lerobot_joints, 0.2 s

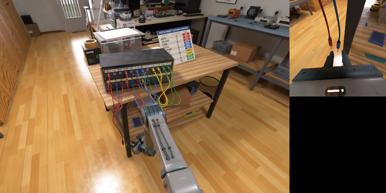R joints -2 85 -3 95 139 59 0, 621 121 366, 63 56 -54, 68 -73 4, 26. Torso joints 293. Base. Head -11 39. Camera 8 134 1316, 76 -15 -63, -19 -98 0
{"j1.pos": -2.3, "j2.pos": 85.3, "j3.pos": -2.9, "j4.pos": 94.5, "j5.pos": 139.0, "j6.pos": 58.9, "j7.pos": 0.1, "grip.pos": 23, "t1.pos": 293.1, "forward.pos": 0.0, "left.pos": 0.0, "turn_left.pos": 0.0, "pan.pos": -10.9, "tilt.pos": 39.0}

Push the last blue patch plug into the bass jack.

{"j1.pos": -2.0, "j2.pos": 86.8, "j3.pos": -2.2, "j4.pos": 91.6, "j5.pos": 140.4, "j6.pos": 58.0, "j7.pos": 3.3, "grip.pos": 23, "t1.pos": 294.6, "forward.pos": 0.0, "left.pos": 0.0, "turn_left.pos": 0.0, "pan.pos": -10.9, "tilt.pos": 39.0}
